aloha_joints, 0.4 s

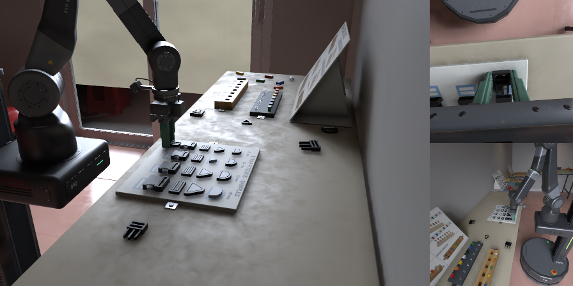R joints -29 29 118 0 33 29, 368 95 23, 0 0 -100, 1 100 0, 27. Torso joints 395. Base. Camera 737 -823 457, -23 88 -41, 97 25 0
[-0.501, 0.502, 2.067, 0.002, 0.576, 0.511, 0.25, 0.395, 0.000, 0.000, 0.000]

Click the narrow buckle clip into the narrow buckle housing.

[-0.479, 0.523, 2.027, 0.001, 0.594, 0.489, 0.14, 0.395, 0.000, 0.000, 0.000]
